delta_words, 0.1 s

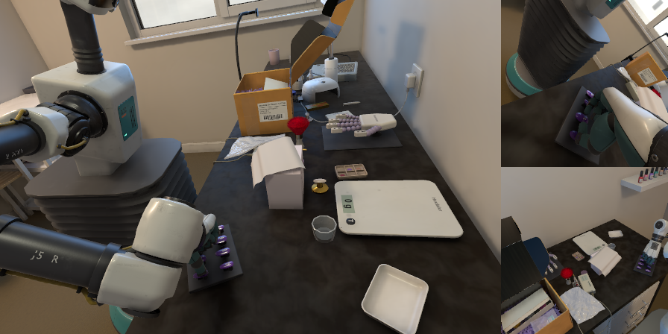R -167 428 339, 8 100 2, -26 0 97, 8, tips 17 31 106, 18 64 108, 7 43 74, -10 40 66, -21 39 60. Base. Camera 1195, -9 55 83, 99 16 0

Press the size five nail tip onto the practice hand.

R down 1 tipaway 0 close 6t500504500i500495500m500500500r500500499l500500500 B500500500
